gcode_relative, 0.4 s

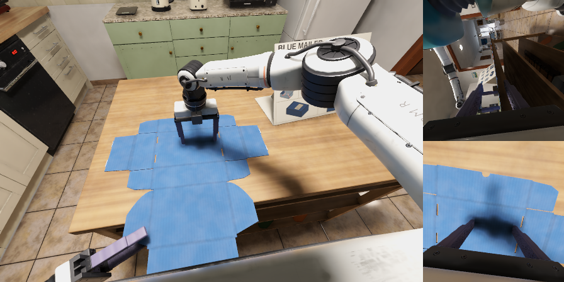R 549 -25 868, 0 -1 -100, -3 -100 1, 110. L 245 147 864, 40 -92 0, 0 0 -100, 60. Base. Head -9 52. Camera 145 -11 1359, 61 -9 -78, -15 -99 0

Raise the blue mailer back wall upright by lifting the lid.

T1 G91 G1 X0.1 Y0.1 Z-10.8
T2 G91 G1 X16.9 Y-32.3 Z0.3 A-0.1 B-0.1 C-0.1 S60.2
